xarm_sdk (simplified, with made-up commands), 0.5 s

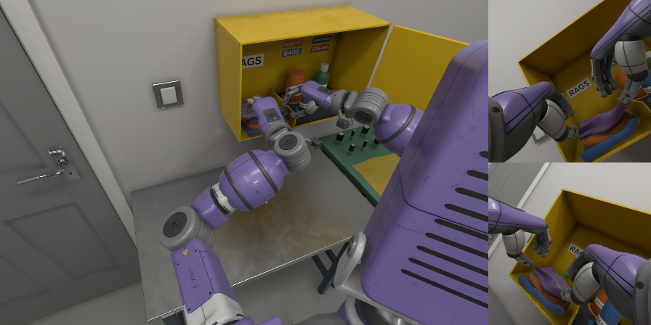R 627 -168 394, 53 34 -78, 71 32 63, 23, tips 15 28 124, 21 65 126, 4 66 125, -13 66 122. L 625 -67 395, 76 -4 -65, -65 -1 -76, 22, tips 15 -28 125, 21 -65 125, 4 -65 125, -13 -66 121. Base. Camera 62 220 824, 65 -28 -70, -37 -93 2
right.set_servo_cartesian([627.4, -168.5, 394.1, 141.1, -4.4, 117.6])
right.set_gripper_position(200)
right.move_thumb(15.4, 28.0, 124.1)
right.move_index(21.2, 65.3, 125.5)
right.move_middle(4.2, 65.8, 125.4)
right.move_ring(-12.7, 65.9, 121.6)
left.set_servo_cartesian([625.4, -66.8, 394.8, -130.7, -1.7, -91.4])
left.set_gripper_position(194)
left.move_thumb(15.1, -28.2, 124.5)
left.move_index(20.9, -65.0, 125.1)
left.move_middle(3.7, -65.2, 125.3)
left.move_ring(-12.8, -65.8, 121.2)
base.move(0.0, 0.0, 0.0)

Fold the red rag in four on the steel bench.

right.set_servo_cartesian([584.9, -188.6, 426.4, 153.9, -9.4, 108.1])
right.move_thumb(15.2, 27.4, 124.4)
right.move_index(21.2, 65.2, 125.6)
right.move_middle(3.8, 66.4, 125.3)
right.move_ring(-12.7, 66.3, 121.3)
left.set_servo_cartesian([582.8, -39.8, 427.2, -144.5, -7.4, -94.3])
left.set_gripper_position(193)
left.move_thumb(15.0, -28.3, 124.5)
left.move_middle(4.2, -66.0, 125.3)
base.move(0.0, 0.1, 0.0)
